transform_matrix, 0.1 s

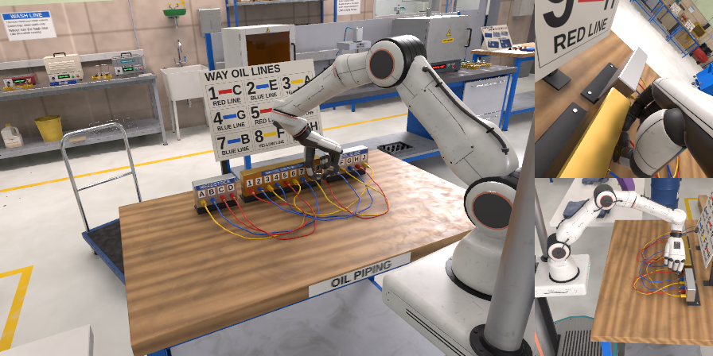R 679 -18 46, -8 1 -100, -9 -100 0, 0, tips 24 54 155, 26 78 158, 9 63 90, -14 59 81, -32 58 73. Base. Camera -292 678 590, 82 -41 -41, -47 -88 -6
matrix: 0.993 -0.088 -0.078 0.679 -0.088 -0.996 0.006 -0.018 -0.078 0.001 -0.997 0.046; gripper: 0.000; thumb: 0.024 0.054 0.155; index: 0.026 0.078 0.158; middle: 0.009 0.063 0.090; ring: -0.014 0.059 0.081; little: -0.032 0.058 0.073
base: 0.000 0.000 0.000

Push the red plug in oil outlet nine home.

matrix: 0.993 -0.088 -0.079 0.676 -0.088 -0.996 0.006 -0.018 -0.079 0.001 -0.997 0.047; gripper: 0.002; thumb: 0.024 0.048 0.154; index: 0.025 0.085 0.157; middle: 0.009 0.061 0.094; ring: -0.014 0.058 0.084; little: -0.031 0.058 0.075
